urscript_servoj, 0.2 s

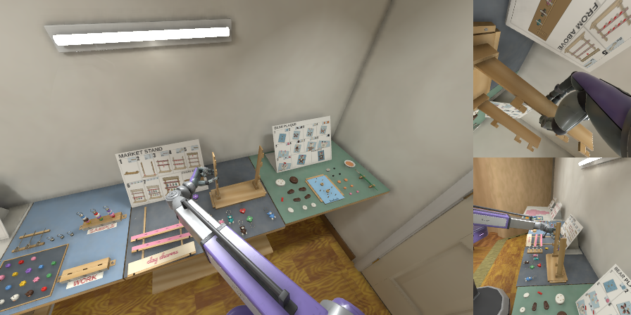R joints -44 75 183 -92 -76 14, 696 302 182, 36 -93 -2, 93 36 -6, 30, tips 16 18 122, 24 64 123, 7 64 123, -8 28 65, -17 31 56. Torso joints 689. Base. Camera 63 175 877, 74 2 -67, 2 -100 0
servoj([-0.7740, 1.3039, 0.183, -1.5980, -1.3302, 0.2360])
rq_move(172)
set_thumb([0.016, 0.018, 0.122])
set_index([0.024, 0.064, 0.123])
set_middle([0.007, 0.064, 0.123])
set_ring([-0.008, 0.028, 0.065])
set_little([-0.017, 0.031, 0.056])
set_torso([0.689])
set_base([0.000, 0.000, 0.0000])

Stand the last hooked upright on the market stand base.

servoj([-0.7770, 1.2898, 0.181, -1.6092, -1.3353, 0.2674])
rq_move(211)
set_thumb([0.019, 0.043, 0.116])
set_index([0.022, 0.051, 0.120])
set_middle([0.006, 0.053, 0.118])
set_ring([-0.008, 0.028, 0.063])
set_little([-0.017, 0.031, 0.058])
